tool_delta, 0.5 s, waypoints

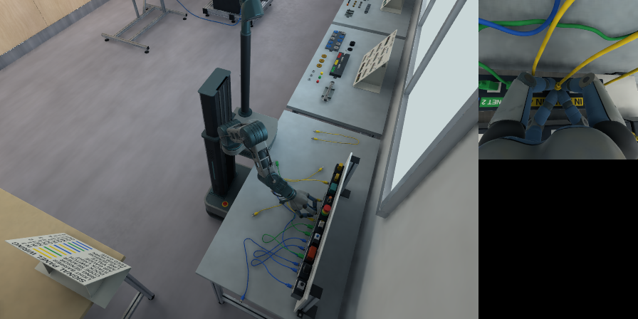R 362 1315 639, 74 63 -23, 64 -55 54, 6, tips 0 -19 156, 16 0 155, 0 7 152, -10 0 152. Base. Camera 1385, -1 81 59, 100 1 0

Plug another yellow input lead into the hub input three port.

R491511511499500500494t500528482i461500469m500470474r531500475 B500500500
